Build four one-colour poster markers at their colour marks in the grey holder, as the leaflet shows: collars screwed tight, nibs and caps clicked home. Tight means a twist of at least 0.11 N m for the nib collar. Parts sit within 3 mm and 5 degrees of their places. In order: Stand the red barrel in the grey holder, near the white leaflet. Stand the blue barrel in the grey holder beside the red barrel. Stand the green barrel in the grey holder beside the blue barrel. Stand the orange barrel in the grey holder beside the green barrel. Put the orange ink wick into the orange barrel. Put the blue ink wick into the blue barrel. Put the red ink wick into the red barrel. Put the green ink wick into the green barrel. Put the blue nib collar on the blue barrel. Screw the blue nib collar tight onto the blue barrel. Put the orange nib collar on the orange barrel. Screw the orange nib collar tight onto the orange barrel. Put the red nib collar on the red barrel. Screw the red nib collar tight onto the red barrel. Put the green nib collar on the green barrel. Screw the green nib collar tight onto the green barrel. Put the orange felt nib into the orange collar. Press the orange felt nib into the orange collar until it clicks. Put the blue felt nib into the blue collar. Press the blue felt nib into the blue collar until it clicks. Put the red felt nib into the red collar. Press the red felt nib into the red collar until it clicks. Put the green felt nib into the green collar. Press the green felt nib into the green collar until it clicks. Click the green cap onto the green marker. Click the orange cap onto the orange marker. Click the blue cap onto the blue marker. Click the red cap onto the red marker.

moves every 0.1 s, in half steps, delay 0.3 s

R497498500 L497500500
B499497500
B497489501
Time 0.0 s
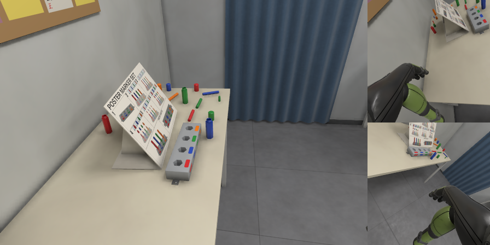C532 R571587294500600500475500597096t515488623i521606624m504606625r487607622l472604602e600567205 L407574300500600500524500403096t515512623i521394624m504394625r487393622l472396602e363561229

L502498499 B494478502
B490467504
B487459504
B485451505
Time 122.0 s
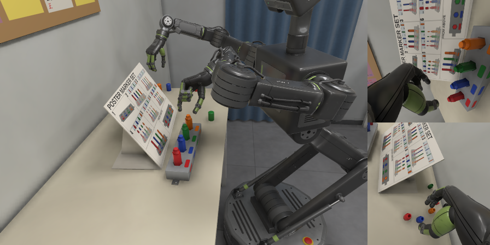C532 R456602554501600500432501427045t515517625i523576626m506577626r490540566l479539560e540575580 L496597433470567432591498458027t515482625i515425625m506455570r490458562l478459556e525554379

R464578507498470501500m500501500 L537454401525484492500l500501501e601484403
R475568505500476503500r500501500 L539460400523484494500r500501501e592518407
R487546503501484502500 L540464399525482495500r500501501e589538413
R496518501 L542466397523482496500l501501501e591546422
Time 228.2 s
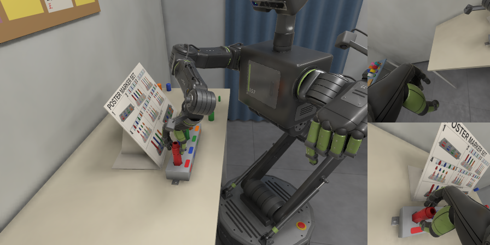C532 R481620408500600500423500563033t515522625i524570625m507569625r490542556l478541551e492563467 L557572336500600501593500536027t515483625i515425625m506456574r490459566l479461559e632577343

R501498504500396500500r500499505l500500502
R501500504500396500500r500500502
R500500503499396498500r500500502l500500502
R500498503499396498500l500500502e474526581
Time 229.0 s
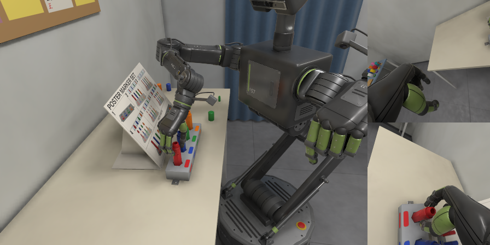C532 R481621409500600501435501424032t515523625i523570625m507570625r490540566l478540558e476565501 L557572336500600500593500536027t515483625i515425625m506456574r490459566l479461559e632577343

R497498503499418498500e496532495
R498498501500418500500
R498498501500418500500
R498498501500414500500e507530450
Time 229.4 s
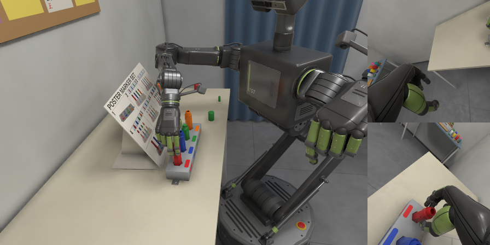C532 R481620409500600500494500400032t515523625i523570625m507570625r490540566l479539559e474572508 L557572336500600500593500536027t515483625i515425625m506456574r490459566l479461559e632577343

R498498501498404501500
R500498500498396501500
R501500502500394500500
R501498502500404500500t500506500i500497501m500495500
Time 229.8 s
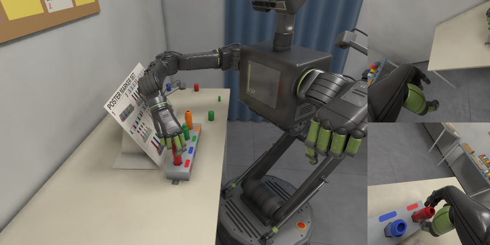C532 R480621409500600500554500416032t515523625i523570625m507570625r490540566l479539559e474579501 L557572336500600500593500536027t515483625i515425625m506456574r490459566l479461559e632577343

R503498503501424502500e546480415
R501498504501452502500i500496500m500495500
R498496504501478502500t500505500i500494500m500495500
Rt500500499i500494500m499500500
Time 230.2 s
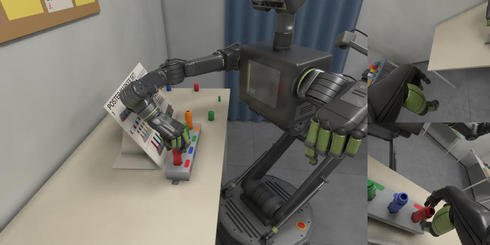C532 R480621408501600499597499476031t515524625i523570625m507569625r490540566l479539559e481581479 L557572336500600500593500536027t515483625i515425625m506456574r490459566l479461559e632577343

R500498503t500503499i500499499m500499499
Rt501509497i500497498m500496498r500500499l500500499
Rt501514497i499496498m500494498r500500497l500500497
R503498503500510503500
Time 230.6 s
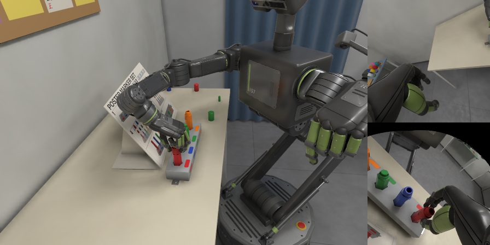C532 R480620409501600499600499498023t515527625i524566626m506565626r490540566l479539559e486579472 L557572336500600500593500536027t515483625i515425625m506456574r490459566l479461559e632577343

R501498504498530501500t500511497i499495499r500500497e477502538
R498498504500558500500i499494499r500500497l501500498
R500498503500584500500t501511497m500494498l501501498e457504588
R501498504500600500500t502513496i499493498m500493497r499500497l500501498
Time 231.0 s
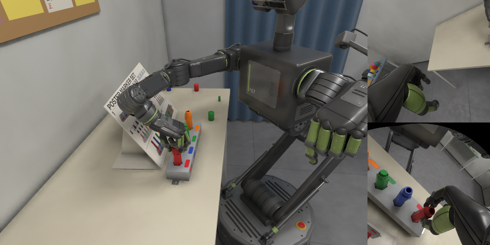C532 R480620409500600500600500495021t515529624i524566625m506565625r491540564l479540557e485579473 L557572336500600500593500536027t515483625i515425625m506456574r490459566l479461559e632577343

R501498504497608500500t502514496m500492497r499500497l500500498e466488609
R503498503497604500500t502515496i499492498l500500498
R503498503497594500500r500501497l500500498e491452570
R503498503499588498500l500501498
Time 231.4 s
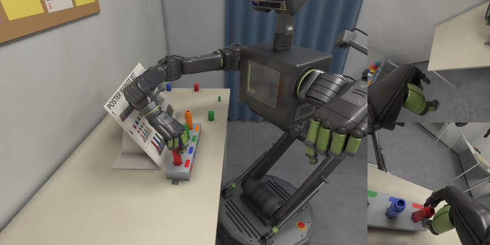C532 R480621409499600501581501442021t514529624i524566625m506565625r490540561l479540555e477580491 L557572336500600500593500536027t515483625i515425625m506456574r490459566l479461559e632577343

R503500503499582498500e507434528
R504500502498576501500
R503500503500574500500t503515496r500501499l500501499
R503500503500576500500e513462481
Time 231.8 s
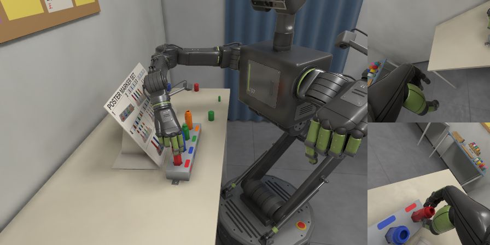C532 R480621409500600501522501403021t514529624i524565625m506564625r490541557l478541552e474571506 L557572336500600500593500536027t515483625i515425625m506456574r490459566l479461559e632577343

R503500503500578500500e504500471
R503500500500584500500e503516456
R501500502501594502500
R503500500501602502500
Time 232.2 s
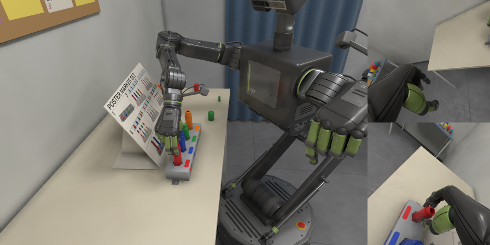C532 R481620409500600501459501409021t515529624i524565625m506564625r490542556l478542551e477559505 L557572336500600501593500536027t515483625i515425625m506456574r490459566l479461559e632577343

R502500499501604502500
R500498500501608502500
R501498502501608502500e544500406
R502498499500606500500e542520410
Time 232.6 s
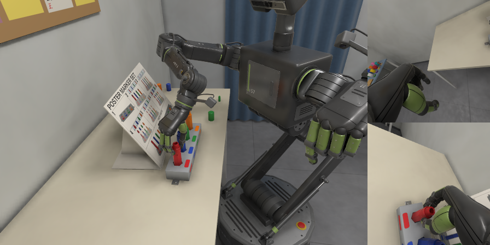C532 R481621409501600500409501458021t515529624i524565625m506564625r490542556l478542551e481559489 L557572336500600500593500536027t515483625i515425625m506456574r490459566l479461559e632577343

R500498500500606500500e537542420
R501498502502598499500
R503498503502578499500e535520448
R501496502500552500500t502509498i499495499m500496499r500501500
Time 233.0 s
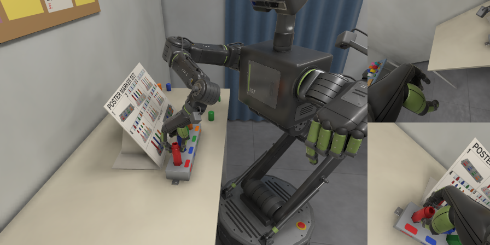C532 R481620408500600499404500527021t515529624i524565625m506564625r490542556l478542551e487560475 L557572336500600500593500536027t515483625i515425625m506456574r490459566l479461559e632577343

R501496502t500502500i500499500m500499500r500501500e517492483
Rt500498500i500502500m500502500r500499500e509490492
R503498503500498500500t500496500i500504500m500504500r500499500
R503500503502490499500t500496500i500505500m500505500
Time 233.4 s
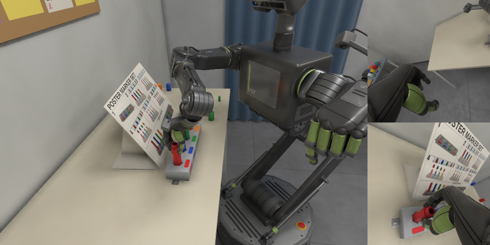C532 R481620408500600499435501576021t515529624i524565625m506564625r490542556l478542551e493566464 L557572336500600500593500536027t515483625i515425625m506456574r490459566l479461559e632577343

R500500503502470499500
R498498504500446500500t500498500i500501500r500499502l500499502
R501498504498420501500r500499506l500499503e463496549
R501498504500402500500l501498506e459488566
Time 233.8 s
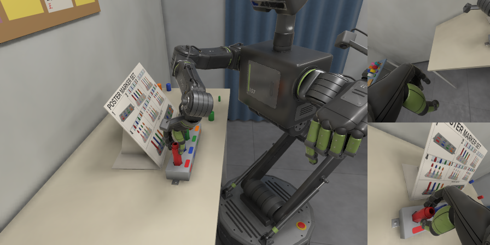C532 R481620408500600500434501575028t515525625i524569626m506568625r490542556l478542551e494564464 L557572336500600500593500536027t515483625i515425625m506456574r490459566l479461559e632577343

R501498504500396500500l500499504
R501498504500396500500r500500502l500500503
R503498503500396500500r500500502l500500502
R501500504500394500500
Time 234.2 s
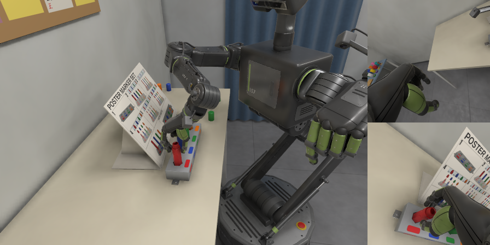C532 R481621409501600500404500528032t515524624i524570626m506570625r490540561l478541554e487562475 L557572336500600501593500536027t515483625i515425625m506456574r490459566l479461559e632577343

R501500504499396498500r500500502
R500498503499400498500r500500502l500500501e476526577
R498498501499406498500
R498496501499412498500
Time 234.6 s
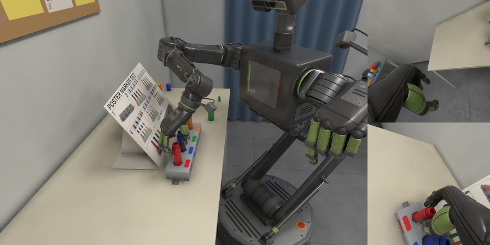C532 R481621409500600501413500450032t515524624i524570626m506570625r490540563l478540558e479563493 L557572336500600501593500536027t515483625i515425625m506456574r490459566l479461559e632577343

R498498501499418498500r500500501l501499501
R497498503499420498500
R497498503499418498500e496532493
R498498501500418500500
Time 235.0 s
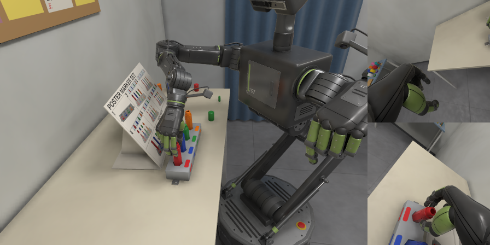C532 R481621409499600501468501405032t515524624i524570626m506570625r490540565l478540559e475569507 L557572336500600500593500536027t515483625i515425625m506456574r490459566l479461559e632577343

R498498501500418500500
R498498501500412500500
R498498501498402501500e517520421 Le498500501
R501498502498394501500
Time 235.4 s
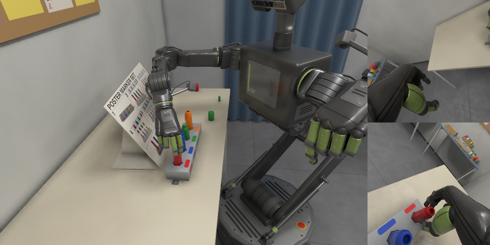C532 R480621409500600500534501406032t515524624i524570626m506570625r490540566l479539559e474578503 L557572336500600500593500536027t515483625i515425625m506456574r490459566l479461559e632577343

R501498502500394500500t500502500i500498500m500498500
R501498502501408502500t500506500i500494500m500495500
R501498502501430502500m500495500e546478417
R501498504501458502500t500505500i500494500m500495500
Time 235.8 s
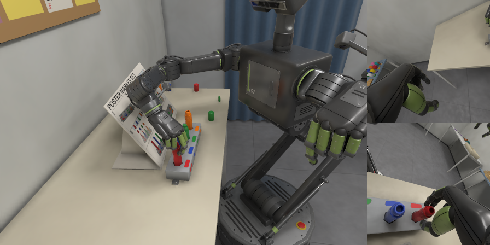C532 R480621409500600499584500446032t515524624i524570626m506570625r490540566l479539559e477581490 L557572336500600500593500536027t515483625i515425625m506456574r490459566l479461559e632577343

R499498506500482503500t501500500i500499500m500494500
Rt500501499i499497499m500499499
R500498503t501508498i499495499m500497499r500500499
Rt501515496i499493498m500496498r500500497l500500498
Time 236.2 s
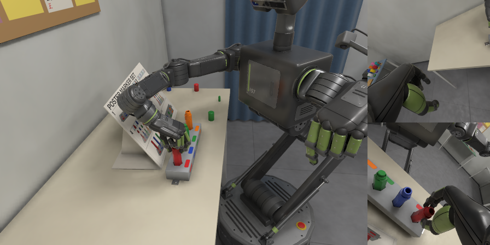C532 R480621408501600499600499496024t515527625i524566626m506566626r490540566l479539559e485579473 L557572336500600500593500536027t515483625i515425625m506456574r490459566l479461559e632577343

Rt501519495i499491497m499493497
R500498503500514500500t501517495r500500497l501500497
R500498503500536500500i499490497r500500497
R501498504500562500500l501501497e462502570
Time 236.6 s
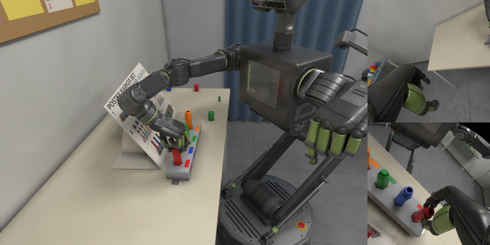C532 R480621409500600499600500498022t515528624i524565626m506564625r490540565l479539559e485579472 L557572336500600500593500536027t515483625i515425625m506456574r490459566l479461559e632577343

R501498504500588500500r500500497
R499498506500604500500
R501498504499608498500r499500497l500500498e470486601
R503498503497600500500
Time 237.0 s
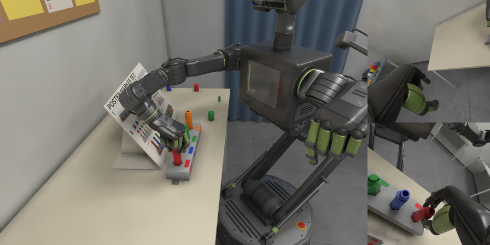C532 R480621408499600500596501472020t513529624i525565625m506564625r491540561l479539556e481580481 L557572336500600501593500536027t515483625i515425625m506456574r490459566l479461559e632577343

R503498503497592500500e493450563
R503500503499586498500t504515496r500501498l500501498
R503500503500580500500e509432524
R503500503500576500500
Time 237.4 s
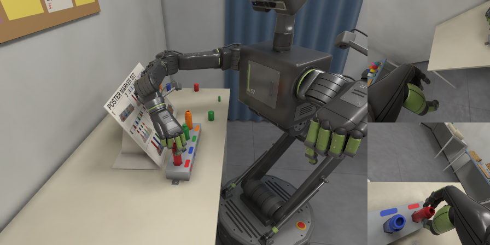C532 R480621409499600500549501413020t513529624i525565625m506564625r490540558l479540553e474577502 L557572336500600501593500536027t515483625i515425625m506456574r490459566l479461559e632577343

R503500503500574500500
R503500503500574500500t504516496i497490497r500502499l500501499e512466480
R503500503500576503500e503504469
R501500502500584503500e501518455
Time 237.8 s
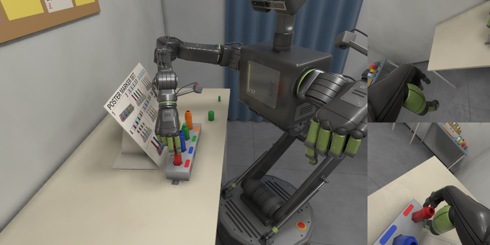C532 R480621409500600500491500400020t513529624i525565625m506563625r490541557l479541551e476563508 L557572336500600501593500536027t515483625i515425625m506456574r490459566l479461559e632577343

R501500502501594502500
R503500500501602502500
R502500499501608502500e535484405
R500500500501608502500
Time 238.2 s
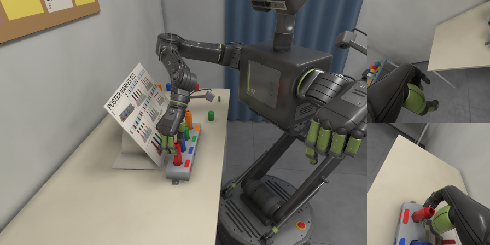C532 R481621409500600500437500422020t514529624i524565625m505563625r490543556l478542551e477561502 L557572336500600500593500536027t515483625i515425625m506456574r490459566l479461559e632577343

R500500500501608502500
R500498500501608502500
R500498500501606502500e540538420
R501498502500596500500
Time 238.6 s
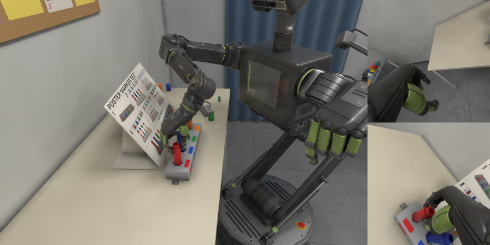C532 R481621409501600500400501499020t514529624i524565625m505563625r490543556l478542551e485559479 L557572336500600500593500536027t515483625i515425625m506456574r490459566l479461559e632577343

R501498502500576500500e534518451
R501496502503550500500t502509498i499494499m500497499
R500496503t500501500i500499500m500499500
R500498503500502500500t500498500i500502500m500502500
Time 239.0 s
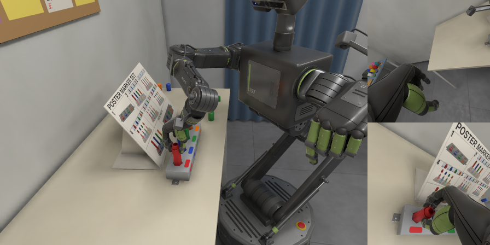C532 R481621408500600499421501562020t514529624i524565625m505563625r490543556l478542551e491565468 L557572336500600500593500536027t515483625i515425625m506456574r490459566l479461559e632577343

Rt500496500i500504500m500504500
R501498502500488500500t500496500i500505500m500505500
R501498502500468500500e493484514
R501498504500444500500t501498500r500498502l500499501
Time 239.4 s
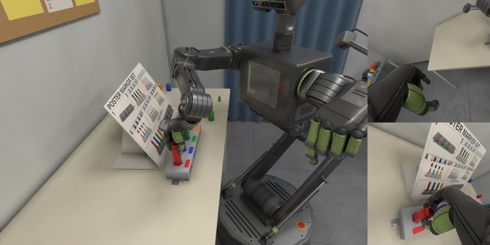C532 R481621408500600500436500577023t514527625i524566626m505564625r490543556l478542551e494566464 L557572336500600500593500536027t515483625i515425625m506456574r490459566l479461559e632577343

R499498506500418500500m501501500r500498506l500498505e463492552
R499500506500400500500l500499504e457488567
R501500504500396500500m501501500l501498504
R503498503500396500500r500500502l501499504
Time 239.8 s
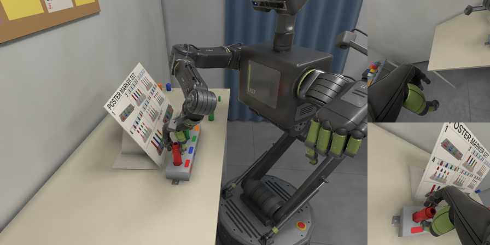C532 R481621408500600500420500560031t514524625i524571626m505569625r490542556l478542551e491563468 L557572336500600501593500536027t515483625i515425625m506456574r490459566l479461559e632577343

R503498503499396498500r500500502l501499504
R501498504499394498500r500500502
R500498503499396498500r500500502l500500502
R500498503499400498500r500500502
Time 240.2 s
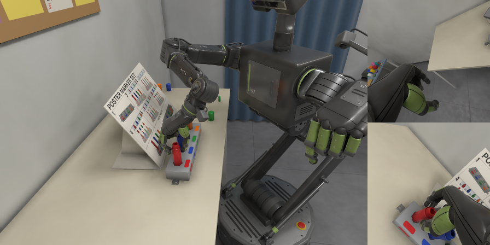C532 R481621409500600501401500487032t514523625i524571626m506570625r490541562l479539556e482561484 L557572336500600500593500536027t515483625i515425625m506456574r490459566l479461559e632577343

R498498504500408500500r500500502e485524560
R497498503499414498500
R498498501499418498500
R498498501499420498500
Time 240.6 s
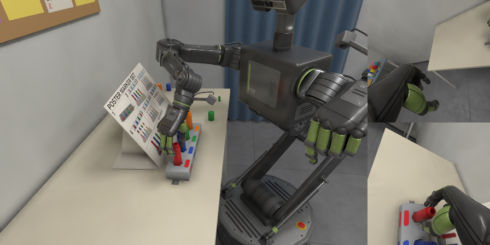C532 R481621409500600501440501420032t514523625i524571626m507570625r490540564l479539559e476566502 L557572336500600500593500536027t515483625i515425625m506456574r490459566l479461559e632577343

R497498503499422498500e496534493
R498498501499420498500
R498498501500418500500e503532463
R498500501498412501500
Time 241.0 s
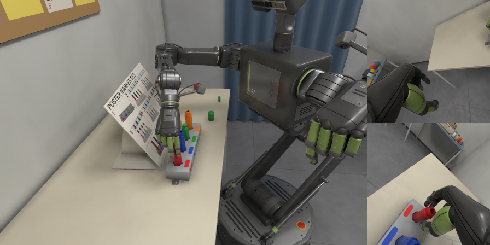C532 R480621409500600501505501400032t514523625i524571626m507570625r490540566l479539560e474574508 L557572336500600500593500536027t515483625i515425625m506456574r490459566l479461559e632577343

R498498501498402501500
R501498502500396500500
R501498502501394502500t501502500i500497499m500499500e541494387 Le500500500
R501498502501408502500t501506500i500493499m500495500
